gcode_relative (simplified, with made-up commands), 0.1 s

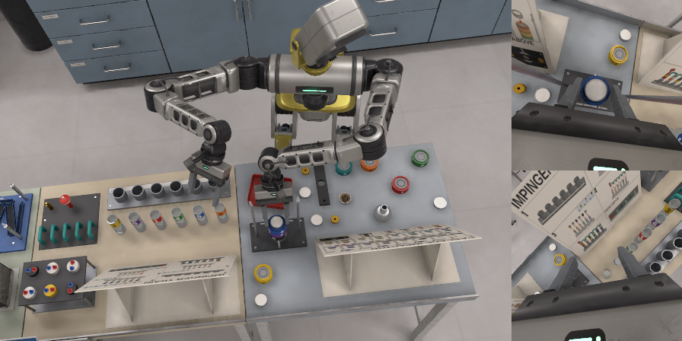R 492 -301 272, 52 -24 -82, -42 -91 0, 74. L 494 -96 123, 56 10 -82, 18 -98 0, 53. Base. Camera 1126 25 1625, -47 -12 -88, -10 99 -8

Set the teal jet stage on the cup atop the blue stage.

T1 G91 G1 X-4.9 Y8.8 Z-1.7 A0.0 B0.0 C1.1 S74.0
T2 G91 G1 X-6.6 Y2.9 Z4.8 A0.0 B0.0 C1.0 S52.5
